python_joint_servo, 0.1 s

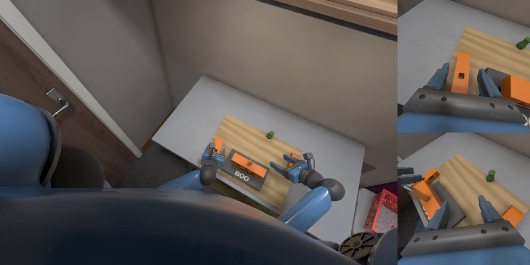R joints 40 -12 108 48 -89 101, 419 -278 146, 54 52 -66, 68 -73 -2, 67. L joints -48 -15 98 135 50 63, 423 14 86, 79 -6 -61, -8 -100 0, 67. Torso joints 753. Base. Camera 91 17 899, 44 12 -89, 26 -96 0
right.servo_j([0.690, -0.206, 1.889, 0.846, -1.559, 1.756])
right.gripper.move(0.067)
left.servo_j([-0.840, -0.265, 1.719, 2.356, 0.877, 1.097])
left.gripper.move(0.067)
torso.move(0.753)
base.move(0.000, 0.000, 0.000)

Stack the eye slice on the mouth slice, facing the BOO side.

right.servo_j([0.690, -0.207, 1.890, 0.836, -1.539, 1.771])
left.servo_j([-0.835, -0.261, 1.705, 2.354, 0.866, 1.099])
